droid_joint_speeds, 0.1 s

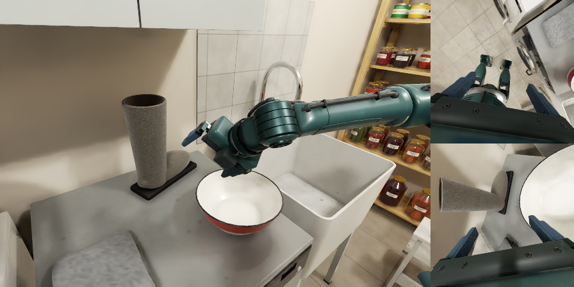R joints 56 117 -57 129 56 -58 -50, 366 -548 1075, 59 -47 -66, -76 -6 -64, 110. L joints 128 8 -81 96 -51 98 -86, 285 -44 1212, 0 0 -100, 0 -100 0, 110. Torso joints 396. Camera 298 -107 1350, 10 -88 -47, -99 -14 4

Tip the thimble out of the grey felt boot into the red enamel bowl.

[-0.38, -0.51, -0.16, -0.26, -1.30, 0.00, -0.20, 0.00, 0.00, 0.00, 0.00, 0.00, 0.00, 0.00, 0.00, 0.00, 0.000]
